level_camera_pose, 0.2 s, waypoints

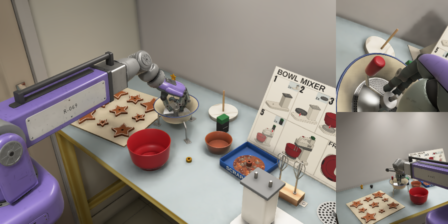R -10 731 1120, 2 100 2, 99 -2 14, 25, tips 15 26 122, 24 65 123, 6 66 123, -7 29 65, -17 31 57. Base. Camera 1683, -3 56 83, 100 5 0
R498683530502600502599498514025t500500500i500500500m500500500r500500500l500500500 B500500500

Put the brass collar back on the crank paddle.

R498680530502600502599498514035t500497500i500506500m500505500r499501506l499500508
